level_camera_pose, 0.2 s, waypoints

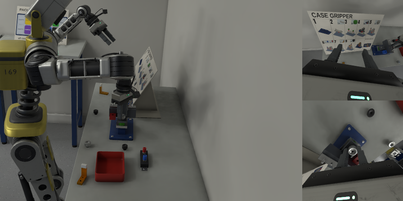R -71 712 1363, 0 100 0, -54 0 -84, 26. L -176 492 1790, 73 67 -16, -21 0 -98, 62. Base. Camera 821, 4 42 91, 100 -8 0
R482678591500600500446500416026 L456623698573567484479500402062 B500500500

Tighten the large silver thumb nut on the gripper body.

R482678590500600500414500449000 L456623697
